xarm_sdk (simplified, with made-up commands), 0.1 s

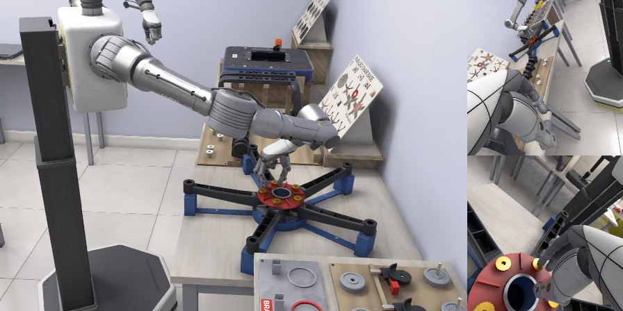R 493 -434 896, 1 0 -100, -93 35 -1, 29, tips 15 28 134, 26 73 136, 7 73 135, -11 43 71. L 365 579 1093, 0 0 -100, -17 99 0, 4, tips 17 -36 122, 19 -66 124, 7 -47 80, -11 -43 71. Base. Camera -117 -1516 1620, 36 81 -46, 92 -38 4
right.set_servo_cartesian([493.3, -433.7, 896.5, -179.3, 0.0, -110.8])
right.set_gripper_position(238)
right.move_thumb(14.8, 28.1, 134.4)
right.move_index(25.9, 73.3, 135.6)
right.move_middle(6.9, 73.4, 135.4)
right.move_ring(-10.7, 43.4, 70.8)
left.set_servo_cartesian([364.9, 578.9, 1092.6, -180.0, 0.0, -170.2])
left.set_gripper_position(32)
left.move_thumb(17.3, -36.1, 122.3)
left.move_index(18.6, -65.7, 123.7)
left.move_middle(7.2, -46.9, 80.0)
left.move_ring(-10.8, -43.1, 71.3)
base.move(0.0, 0.0, 0.0)

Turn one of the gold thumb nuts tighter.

right.set_servo_cartesian([472.8, -430.5, 895.9, -179.9, -0.1, -89.8])
right.move_thumb(14.7, 28.2, 134.4)
right.move_index(25.9, 73.4, 135.6)
right.move_middle(6.9, 73.3, 135.5)
right.move_ring(-10.7, 43.4, 70.9)
left.set_servo_cartesian([365.2, 578.9, 1092.5, -179.9, 0.0, -170.2])
left.set_gripper_position(30)
left.move_thumb(17.1, -36.0, 122.3)
left.move_index(18.3, -65.3, 123.6)
left.move_middle(7.1, -47.0, 80.3)
left.move_ring(-10.8, -43.3, 71.0)
base.move(0.1, 0.1, 0.0)
